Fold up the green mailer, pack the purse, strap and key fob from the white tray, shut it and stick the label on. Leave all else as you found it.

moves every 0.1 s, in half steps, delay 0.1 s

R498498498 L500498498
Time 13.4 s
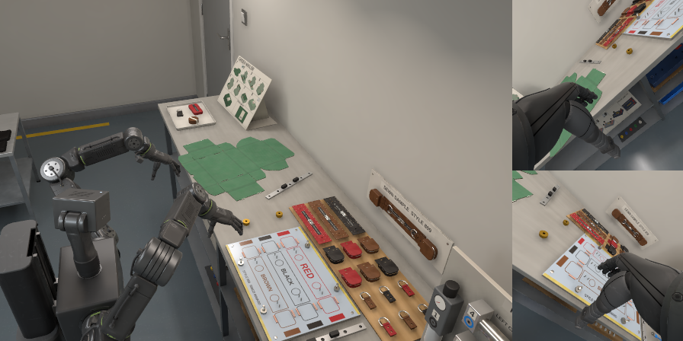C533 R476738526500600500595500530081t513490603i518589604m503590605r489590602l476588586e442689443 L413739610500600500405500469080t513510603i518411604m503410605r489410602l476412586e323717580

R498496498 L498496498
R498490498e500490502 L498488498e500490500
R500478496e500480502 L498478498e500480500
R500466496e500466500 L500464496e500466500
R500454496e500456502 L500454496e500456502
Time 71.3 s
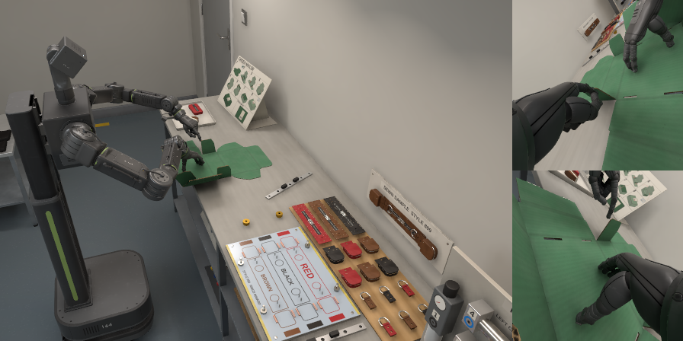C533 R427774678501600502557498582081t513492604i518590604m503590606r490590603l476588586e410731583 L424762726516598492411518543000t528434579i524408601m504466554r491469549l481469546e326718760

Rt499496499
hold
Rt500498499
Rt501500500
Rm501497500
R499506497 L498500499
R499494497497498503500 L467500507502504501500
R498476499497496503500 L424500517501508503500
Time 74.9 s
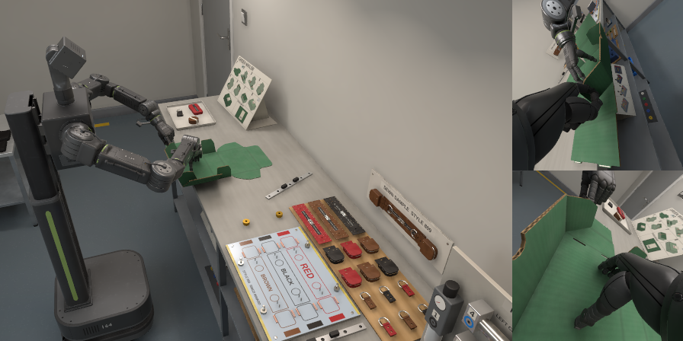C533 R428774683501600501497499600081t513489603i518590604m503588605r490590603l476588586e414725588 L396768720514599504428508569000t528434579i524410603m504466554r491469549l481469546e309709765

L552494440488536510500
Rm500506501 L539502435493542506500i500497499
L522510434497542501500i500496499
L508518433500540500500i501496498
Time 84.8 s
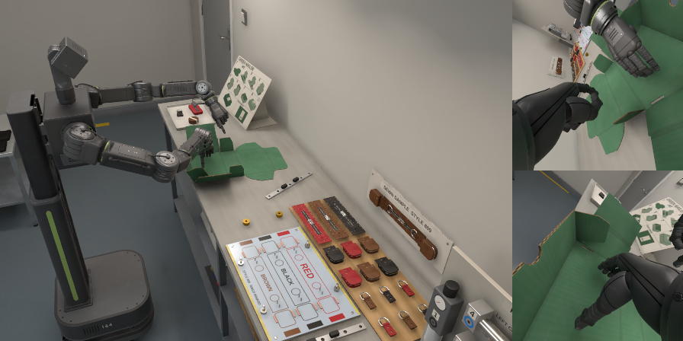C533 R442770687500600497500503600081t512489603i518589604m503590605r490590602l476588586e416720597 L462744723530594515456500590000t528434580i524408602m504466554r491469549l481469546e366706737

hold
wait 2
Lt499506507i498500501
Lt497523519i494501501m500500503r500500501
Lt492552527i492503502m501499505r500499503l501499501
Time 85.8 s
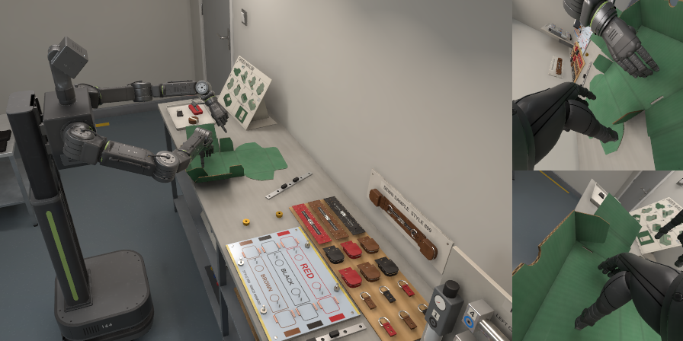C533 R442770688500600497500503600081t512489603i518589604m503590605r490590602l476588586e416720597 L461744723530594515456500590049t516499606i514410603m505464561r492467554l482468548e366706738

Lr500500501
Ll500500501
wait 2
Ll500499500
R496500499
R494500498500498500500 L492498497 B501502498
R490498498 L487498500500498500500 B503505495
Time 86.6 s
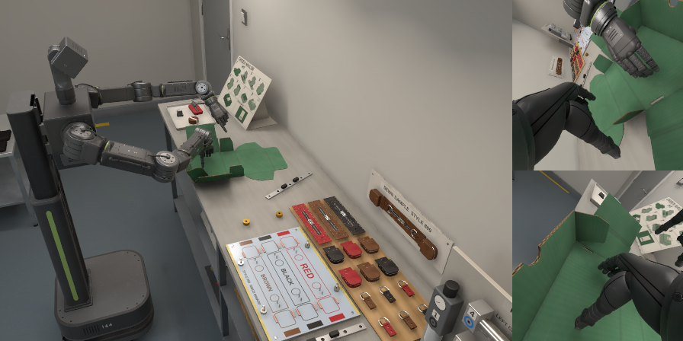C533 R442770688500600497500503600081t512489603i518589604m503590605r490590602l476588586e416720597 L461744723530594515456500590061t513510603i513411604m505463562r492467555l482467550e366706738

R485498499500496500500 L480498501500496500500 B505507491
R481500500500494500500 L475500504500494500500 B507509489
R480500497500494500500 L470500500500494500500e475498529 B508511488
R479500495500494500500 L468500500500494500500e473500529 B508511487
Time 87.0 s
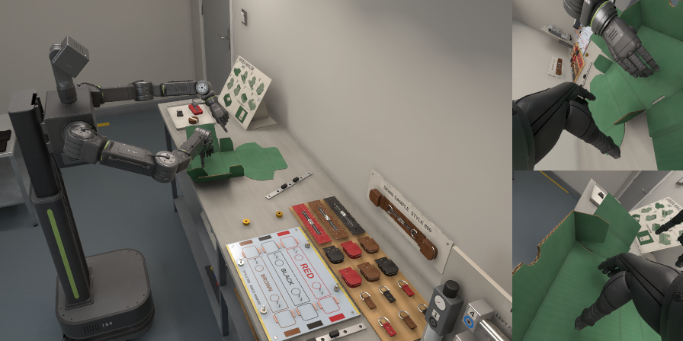C533 R442770688500600497501503600081t512489603i518589604m503590605r490590602l476588586e415721597 L462744723531594514457500590061t513510603i513411604m505463562r492467555l482467550e367707742

R478498497500494500500 L468498500500494500500 B507510488
R481498494500494500500 L471498499500494500500 B506509490
R483498495 L478498497 B504507492
L484498497
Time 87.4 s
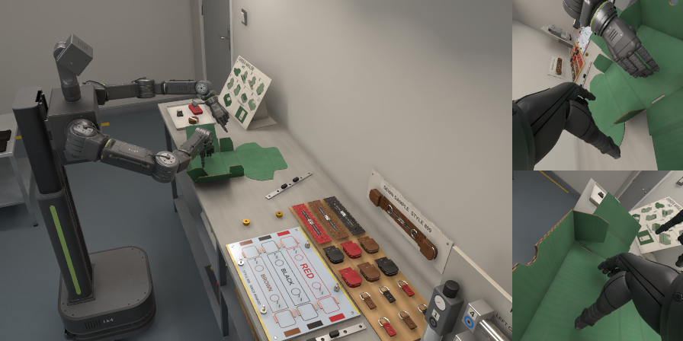C533 R442770688500600497501503600081t512489603i518589604m503590605r490590602l476588586e415721597 L462744723531594515457500590061t513510603i513411604m505463562r492467555l482467550e367707751

hold
hold
R497498497
hold
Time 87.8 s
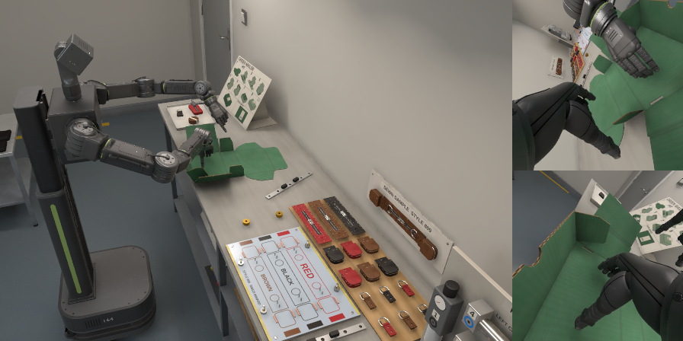C533 R441770688500600497500503600081t512489603i518589604m503590605r490590602l476588586e415721597 L461743723531594515456500590061t513510603i513411604m505463562r492467555l482467550e367707753

hold
hold
hold
hold
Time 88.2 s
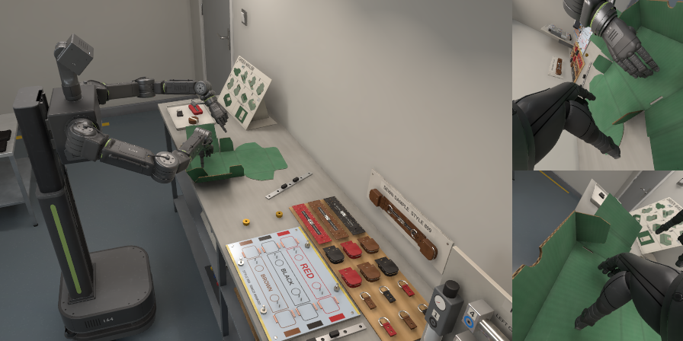C533 R441770688500600497500503600081t512489603i518589604m503590605r490590602l476588586e415721597 L461744723531594515456500590061t513510603i513411604m505463562r492467555l482467550e367707752

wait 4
L502504499500502500500t500499500i500501500
L509510498500504500500t500493502i500508502m500500499r500499500
L513514498500506500500t500499501i500502501m500500501
L516516496500508500500t500495501i500505501
L518516497t500495501i500506501m500500501
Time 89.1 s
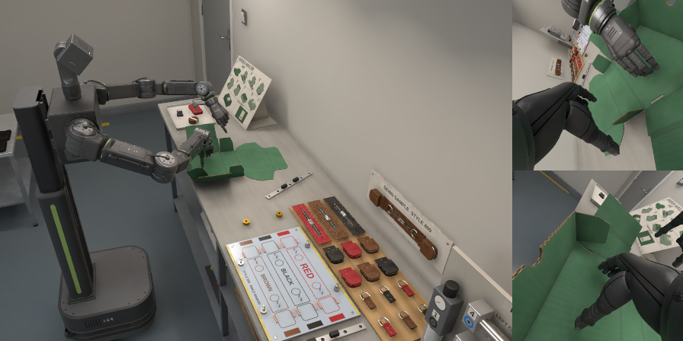C533 R441770688500600497500503600081t512489603i518589604m503590605r490590602l476588586e415721597 L462745723531594514458500591054t513507604i513415605m505463562r492466555l482467550e368708751

L518516497501506498500t500485502i500516502m500500498r500500498l501500499
L517516499501506498500t500499500i500503500m500500499r500500501l501500500
L517516499501508498500t500497499i500501499r500500501
L517516499502508501500t500497498i500498499m500500501
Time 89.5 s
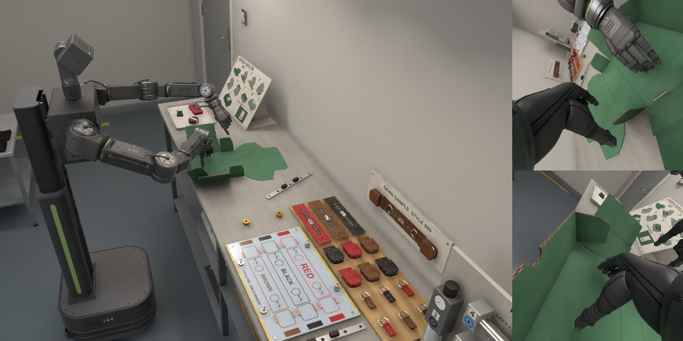C533 R441770688500600497500503600081t512489603i518589604m503590605r490590602l476588586e415721597 L465748723531594513462500592039t513497606i513426607m505463562r492466554l482467549e371709747

L515516498502508501500t500493499i500502499
L511518499t500497500i500504500
L507520498t500497500i500505500
L501524498t500497500i500506500
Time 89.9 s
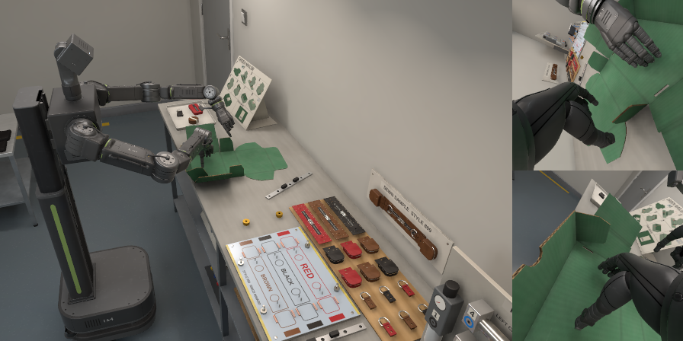C533 R441770688500600497500503600081t512489603i518589604m503590605r490590602l476588586e415721597 L469751723532594512466500594037t513494605i513426605m505463562r492466556l483467550e375709742

L498526499t500495500
L496526499t500498500i500505500
R501500498500502500500 L497526497t500495500i500505500
R512506489500512500500 L497526497t500497500i500505500
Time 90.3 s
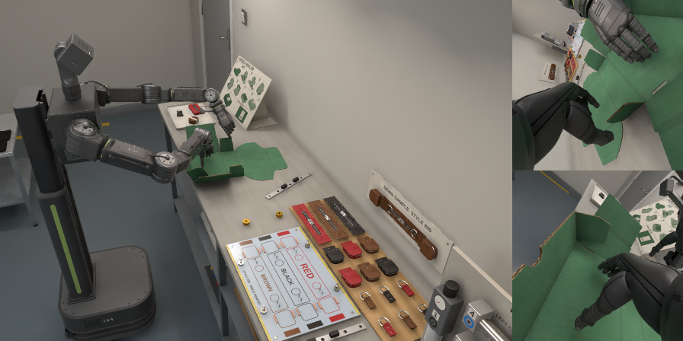C533 R441770688500600497500503600081t512489603i518589604m503590605r490590602l476588586e415721597 L469755723532594512466500594030t513490605i513432605m505463562r492466556l483467550e375711741

R523516480500520500500 L496528499t500494500i500505500
R522526482500520500500 L496528499t500496500i500505500
R514532488 L497526497t500496500i500505500
R504524495 L498518499t500496500
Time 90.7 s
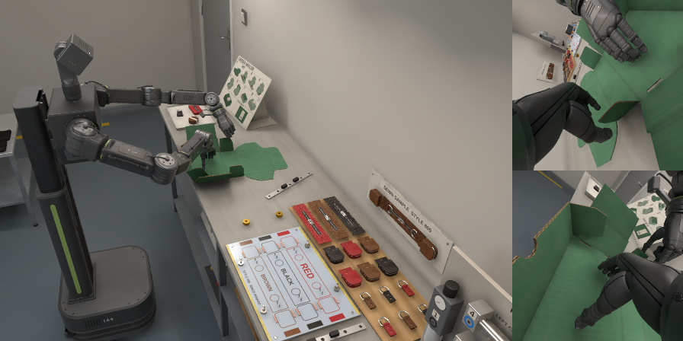C533 R444772686500600497508503600081t512489603i518589604m503590605r490590602l476588586e415722596 L469760723532594512466500594022t513486605i513438605m505463562r492466556l483467550e375713740

Lt500498500
Rm500500501 Lt500491498i500509498m500500499r500500499l500500499
Lt500498500i500502500m500501500r500501500l500500501
Lt500495500i500504500m500500501
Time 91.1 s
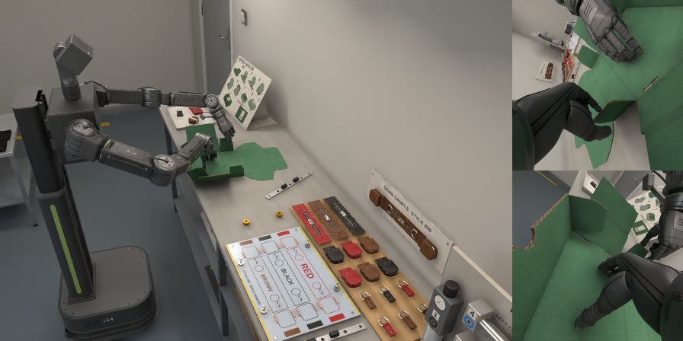C533 R445774685500600498511502599081t512489603i518589604m503590604r490590602l476588586e414723595 L469762723532594512466500594016t513481605i513442605m505463562r492466555l482467550e376714738

Rm500500502 Li500502501m500500501l500500501
Lt500496500
Lt500495500i500504500r500499500
Rm499500502 Lt500495500i500505500
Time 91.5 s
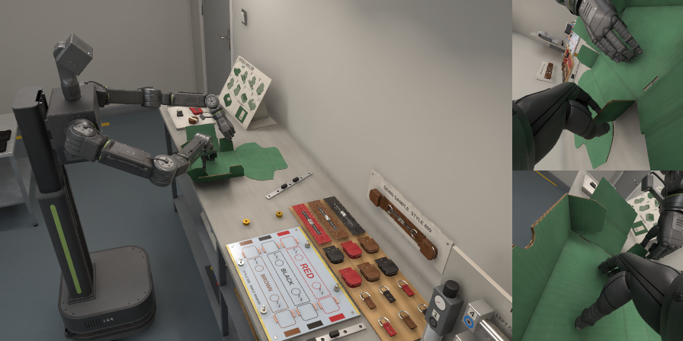C533 R445774685500600499511501599081t512489603i518589604m504590605r490590602l476588586e414723595 L469763723532594512466500594009t513477605i513447605m505464563r492467556l482467550e376714738

Lt499495500i500505500
Lt499495500i500505500
Lt500495500i501505500
Lt500495500i501505500
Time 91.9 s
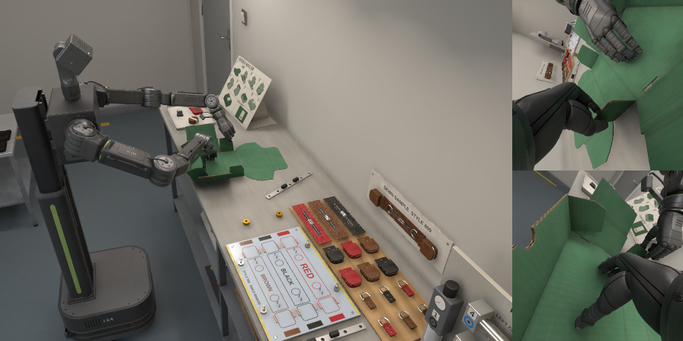C533 R445774685500600499511501599081t512489603i518589604m504590606r490590602l476588586e414723595 L469763723532594512466500594001t512471605i513452606m505464563r492466556l482467550e376714738

Lt500495500i500505500
Lt500497499
L498500499t502485494i503515493m500500498r500500498l500500498
Lt503474487i505526486m500500497
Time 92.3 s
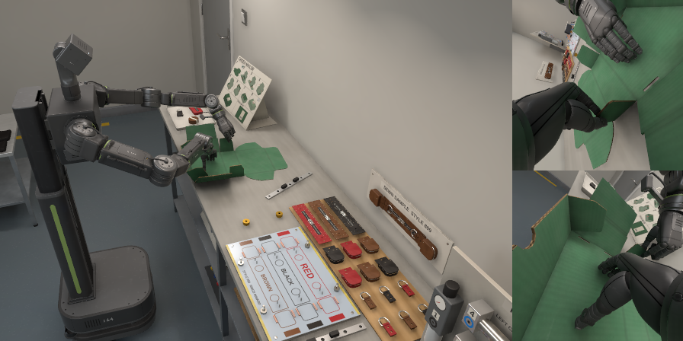C533 R445774685500600499511501599081t512489603i518589604m504590606r490590602l476588586e414723595 L469762723532594512466500594000t512468605i514455606m505464563r492466556l482467550e376714738

Rm499500500 Lt505468481i507531479r500500497
Lt505469482i507530480m500500497l501500498
Lt505469482i507531480m500500497r500500498
Lr500500498l501500498
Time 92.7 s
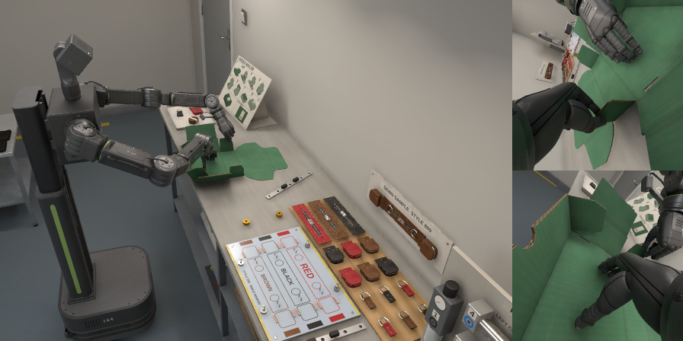C533 R445774685500600499511501599081t512489603i518589604m504590605r490590602l476588586e414723595 L469763723532594512466500594000t513466604i514457605m505464559r492466553l482467548e376714738

Lm500500497r500500498l500500498
hold
Lm500500497r500500498l500500498
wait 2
L493492496499500502500m500499498r500499498l500499498
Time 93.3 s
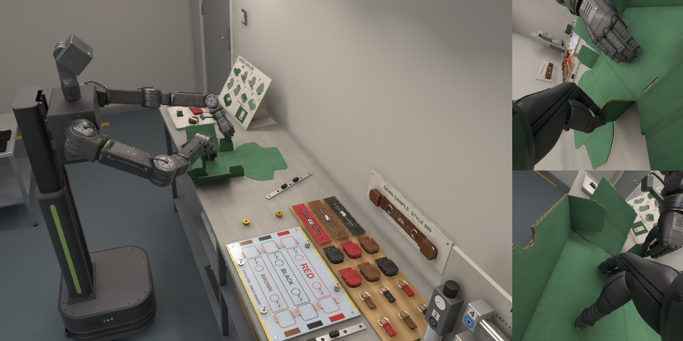C533 R445774685500600499511501599081t512489603i518589604m504590605r490590602l476588586e414723595 L469763723532594512466500594000t512466604i514457605m505463554r492466549l482467545e376714738

Rm499499501 L486486492499500504500
Rm499499502 L479480487498500506500
L475478486498500506500
R499510498m498500502 L473480486498500506500r499499499l500499500
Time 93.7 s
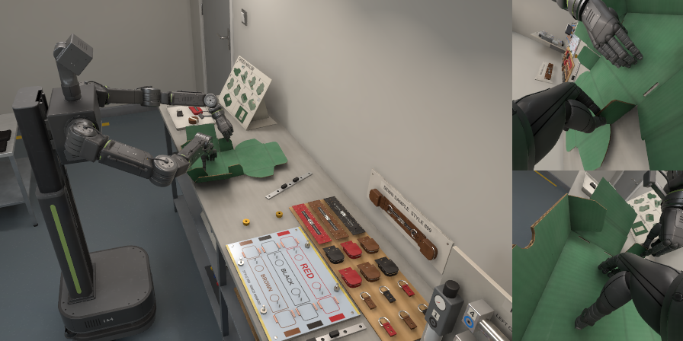C533 R445774685500600499511501599081t512489603i518589604m504590605r490590602l476588586e414723595 L467761721530595511466500594000t512466604i514457605m505462553r492465548l482466543e375714740

L471482485498500508500
L470482483496502507500
L468484482496502507500e486492521
Rm497498501 L466486480496498507500
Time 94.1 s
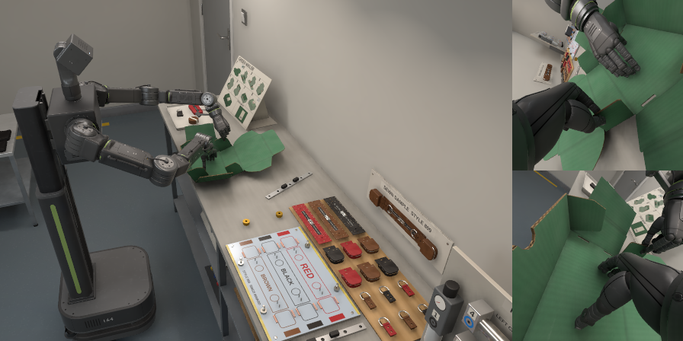C533 R445774685500600499510501599081t512489603i518589604m504591605r490590602l476588586e414723595 L463759719527596510466500594000t512465604i514456605m505462553r491465547l482465543e372714744

L466490480498496508500
L466494480498492508500
L466496480498488508500
Rm496498501 L466500480496484507500
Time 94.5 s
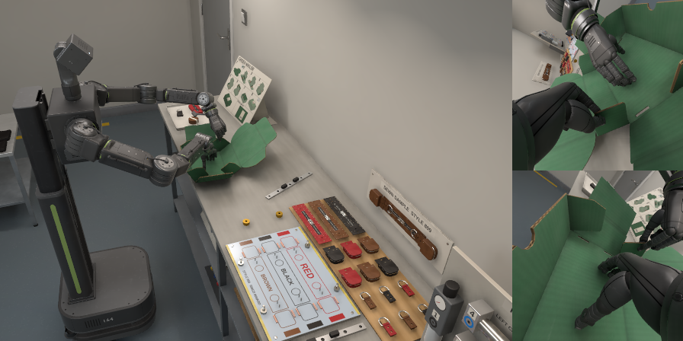C533 R445774685500600499510501599081t512489603i518589604m504590605r490590602l476588586e414723595 L458758717523597510463500593000t511465604i514456605m505462553r491465547l482465543e369713748

L466502480496480507500
L467506478496480505500
L469510478499478504500
L469514478499480504500
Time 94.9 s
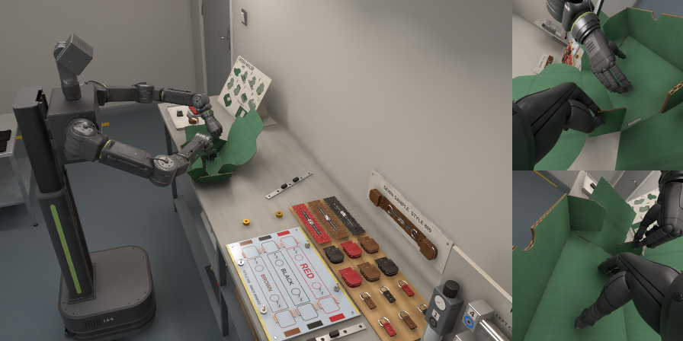C533 R444774685500600499510501599081t512489603i518589604m504590605r490590602l476588586e414723595 L453759714519598510453500588000t510465603i514456605m505462553r491465547l482465543e365714752

Rm496497501 L471516479499480502500t508471483r500499500
L474520482498486501500
L478524483498490501500
L481528486498494501500
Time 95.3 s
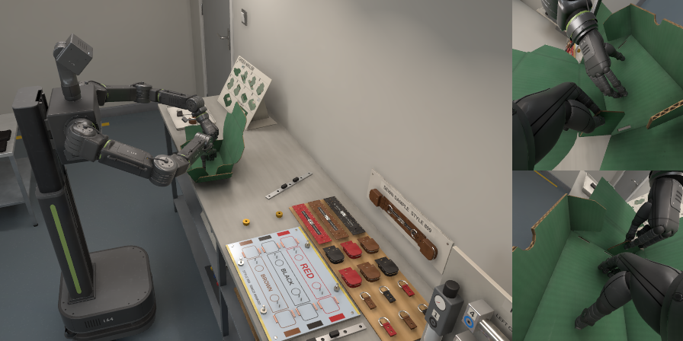C533 R444774685500600499510501599081t512489603i518589604m503590605r490590602l476588586e414723595 L449761712518598512444500583000t511465603i514456606m505462553r491464547l482465543e362715755

Rm497497502 L484532489499494502500
L488526492
L493520496
hold
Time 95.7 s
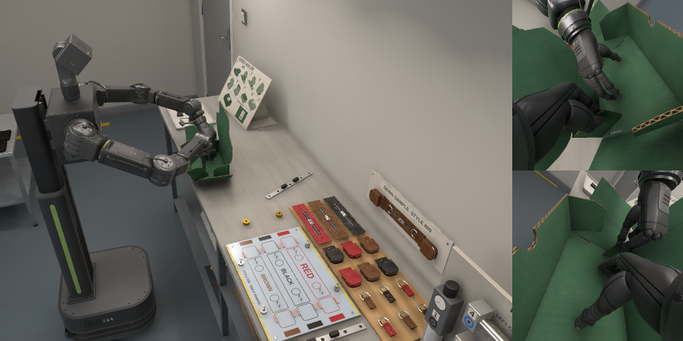C533 R444774685500600499510501599081t512489603i518589604m503591605r490590602l476588586e414723595 L446764710517598512441500581000t512465604i514456606m505462553r491464547l482465543e360716755

hold
Rm498495501
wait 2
Rm498495502
hold
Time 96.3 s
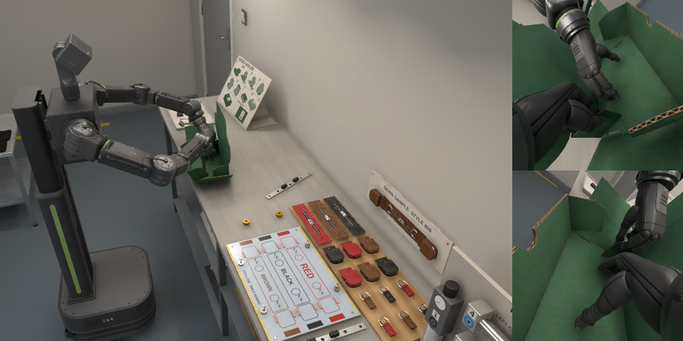C533 R444774685500600499510501599081t512489603i518589604m503591605r490590602l476588586e414723595 L446765710517598512441500581000t513465604i514456605m505462553r491464547l482465543e360717755

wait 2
R498478493496516501500t500502501i500499501m498493502r500499500l500499501
R493444488498530501500t500503501i500497501m498491501r500497500l500498501
R489412486500542500500i500497501m499491501
R486396485502546499500m502500499
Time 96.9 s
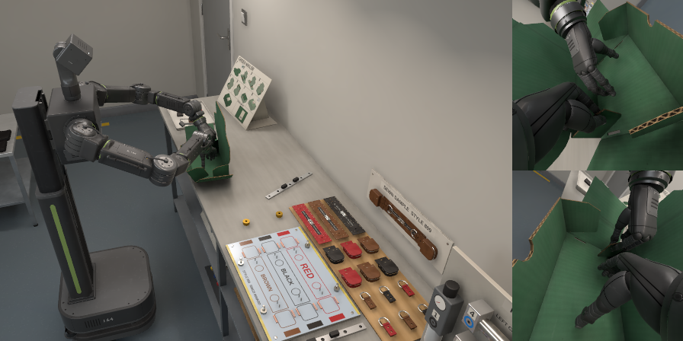C533 R444770684500600498520502598081t513491604i517586605m501583607r490588603l476586587e415722593 L446765710517598512441500581000t513465604i514456605m505462553r491464547l482465543e360717755

R486392485502548499500t500502501i500501500r500499500l500499501
R489396480504544499500t500504501i500501500m502500499r500498500l501500500e510456472
R495408455509524497500t500505500i500499499r500496500l500499501
R501424421516502494500t500505500m500496499l500497502
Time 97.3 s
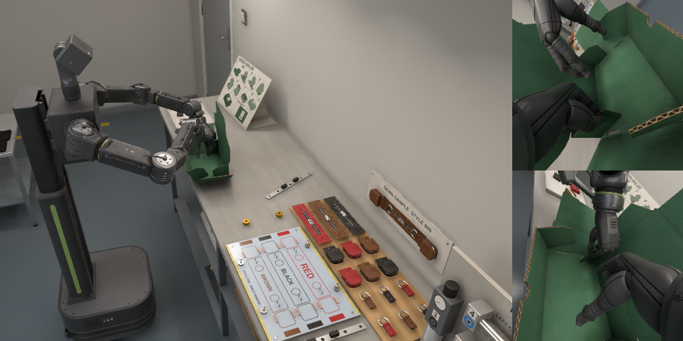C533 R442753682501600500544500590078t513494605i517585606m503583606r490585603l477586587e416716588 L446765710517598512441500581000t513465604i514456605m505462553r491464547l482465543e360717756

R505436391521484492500t500504500i500497500m500496500r500496500l500496502
R510446376523476492500t500504500i500496500m500495500r500496500l500494503 Lt505472484
R511462370523474492500t500505500i500495500m500495500r500496500l500497501
R514480369521476494500i500493500m500495500r500494500l500496502
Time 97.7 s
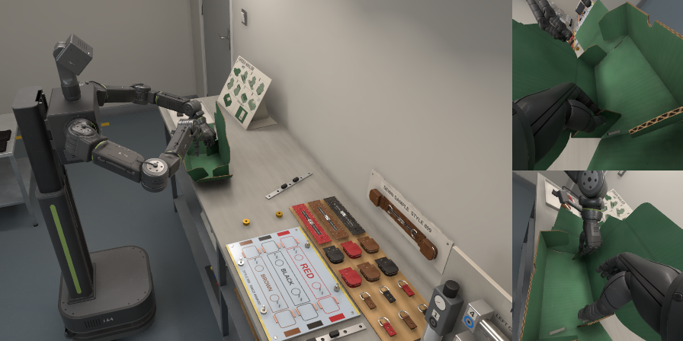C533 R443742665505599512537487592067t513500605i517580606m503578605r490580602l476580590e413712570 L446765710517598512441500581000t513465604i514456605m505462553r491464547l482465543e360717756

R515498367519478493500t500504500i500496500m500495500r500496500l500495502
R515510365518480495500t500504500i500495500m500495500r500494500l500495501
R518516363516482494500t500504500i500496500m500495500l500495501 Li507532479
R518520361516484496500t500506500i500496500m500495500r500494500l500495500
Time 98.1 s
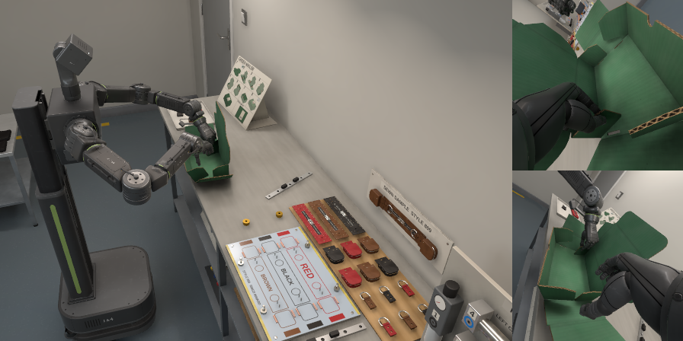C533 R445741644506597523525476594056t513505605i517574605m503572605r490574602l477574592e402711551 L446765710517598512441500581000t513465604i514456605m505462553r491464547l482465543e360717756

R518522363516484496500t500504500i500495500m500495500l500496500
R515520371516484496500t500504500m500495500r500495500l500496500
R511514407t500504500i500495500m500497500r500495500
R507506448507494498500t500499500i501500500m500499500
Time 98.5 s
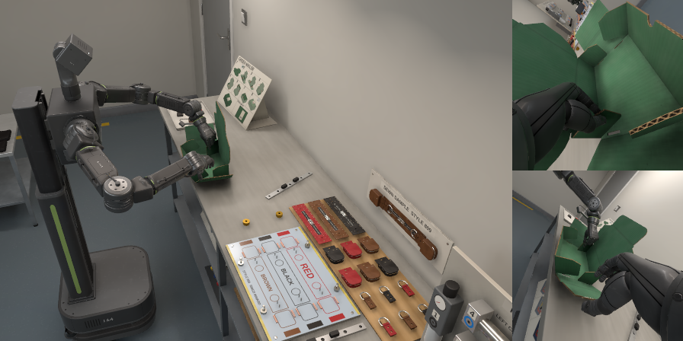C533 R448745622505594532516467593045t513510605i517568605m504566605r490569602l477569592e390709539 L446765710517598512441500581000t513465604i514456605m505462553r491464547l482465543e360717755

Rt500507500i500496500m500498500
Rt500501500i500498500m500499500
Rt500505500i500497500m500499500
Rt500499500i501500500m500501500
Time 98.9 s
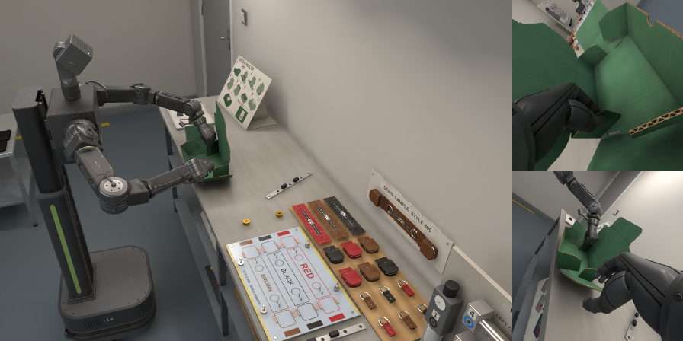C533 R449745618505594534514465593038t513514605i518565605m504565605r490566603l477568592e387709536 L446765710517598512441500581000t513465604i514456605m505462553r491464547l482465543e360717755

Ri500501500 L499510502
Rt500499500i500501500 L499516502
L499518502
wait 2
R500526485e497498497
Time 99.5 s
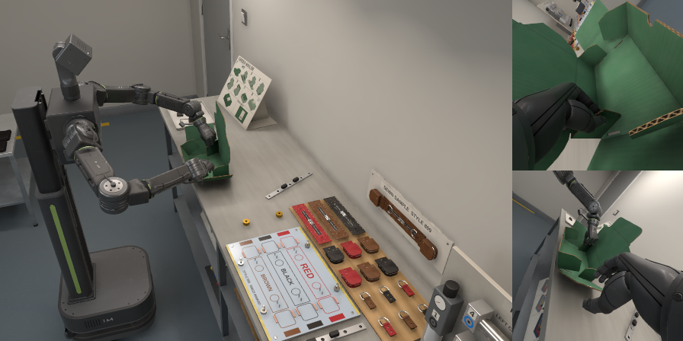C533 R449745618506594534514465593040t513513605i518566605m504566605r490566603l477568592e387709537 L446765709517598512441500581000t513465604i514456605m505462553r491464547l482465543e360717755

R500552471498502501500t500498500i500501500m500502500r500502500l500501500
R498570472496506501500
R496572486494508500500t500498500i500502500m500502500r500503500l500502500
R494566500491508502500
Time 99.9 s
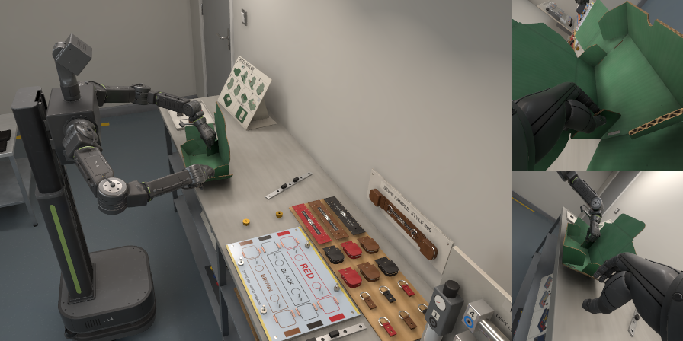C533 R449751615506594534515466593042t513512605i518566605m504567605r490567602l477568592e386709536 L446765709517598512441500581000t513465604i514456605m505462553r491464547l482465543e360717755

R496554507t500498500i500502500m500501500l500502500
R496540507494506500500m500501500
R496526507m500501500r500501500
R495510511498504499500i500501500m500501500
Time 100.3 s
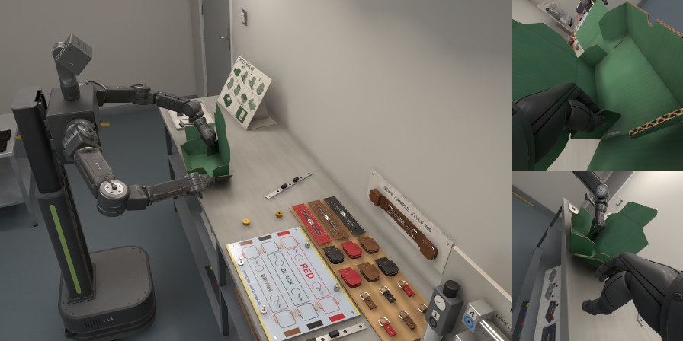C533 R448761615506595530519470593045t512510605i518568605m503568605r490569602l476571592e386711536 L446765709517598512441500581000t513465604i514456605m505462553r491464547l482465543e360717755

R493494517498504499500t500499500i500502500m500502500r500502500l500501500
R493480525500506500500
R488470532500508500500t500497500i500502500m500503500r500502500l500503500
R484466547500512500500t500497500i500503500m500504500r500503500
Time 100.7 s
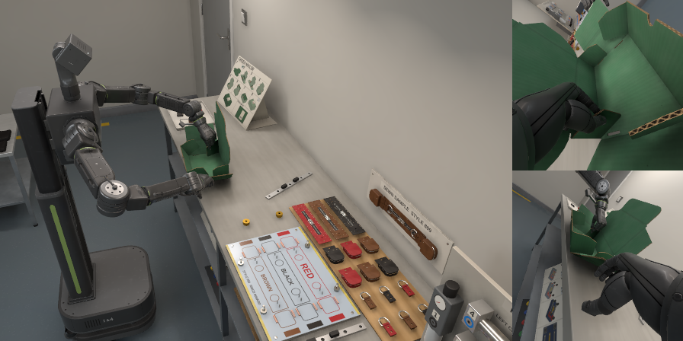C533 R447761617507596529521470593048t512509605i518570605m503570605r490570602l476572592e386711536 L446765709517598512441500581000t513465604i514456605m505462553r491464547l482465543e360717755

R478466560500516500500
R472464573500518500500t500496500i500504500m500506500r500504500l501503499
R471462577500520500500
R471464575499524502500t500496500i500504500m500506500r500504500l500503499
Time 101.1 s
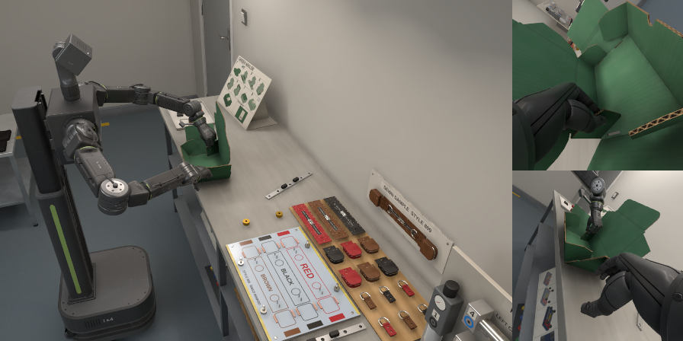C533 R444756625509596528529471591055t512506605i518573606m503574605r490573603l476575592e387710537 L446765709517598512441500581000t513465604i514456605m505462553r491464547l482465543e360717755

R473468569501528502500i500502500l500502499
R476478560501536502500
R480484553503542505500m500499500e519518520
R484490545503546505500m500498500
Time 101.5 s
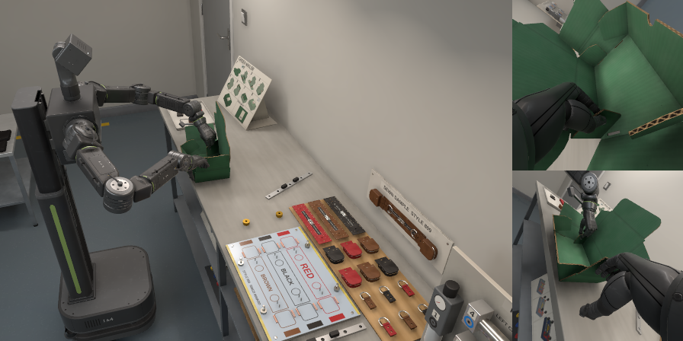C533 R440751636512596526542472586062t512503605i518576606m503579605r490577603l477578591e391711540 L446765709517598512441500581000t513465604i514456605m505462553r491464547l482465543e360717755

R487490542503546505500i500502500m500497500l500499501
R491492529503534503500
R497494518l500499500
Ri500503499l500501500
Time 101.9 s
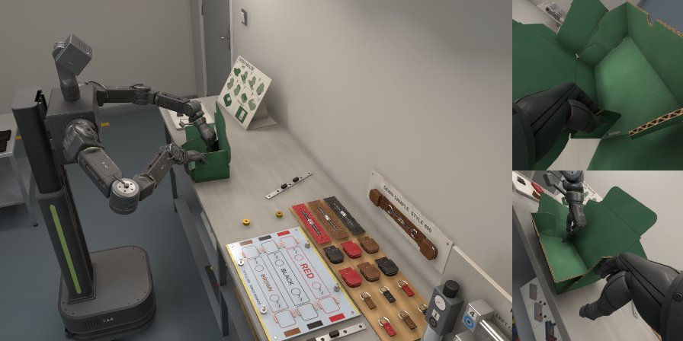C533 R437750642515596523563472573061t512503605i517575606m503577605r490577603l477577591e394715544 L446765709517598512441500581000t513465604i514456605m505462553r491464547l482465543e360717755

hold
Lt504472485i507532478
hold
R496504505504506495500t500497500i501506500m500503500r500503500l500502499
R490508514514516489500i501507500
